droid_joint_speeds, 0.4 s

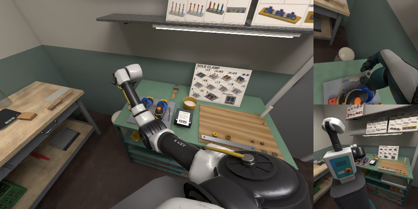R joints 49 -5 70 -2 -82 -2, 666 -180 223, 0 0 -100, 100 8 0, 11, tips 14 33 124, 23 57 125, 6 61 125, -10 43 56, -22 42 51. Torso joints 455. Base. Head -30 45. Camera 64 -44 710, 61 -35 -71, -50 -87 0

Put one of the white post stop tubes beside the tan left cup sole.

[-0.01, 0.00, -0.02, 0.00, 0.03, 0.00, 1.00, 0.000, 0.000, 0.000, 0.000, 0.000, 0.000, 0.000, 0.000, 0.000, 0.000, 0.000, 0.000, 0.000, 0.000, 0.000, 0.000, 0.000, 0.000, 0.000, 0.00, 0.00]
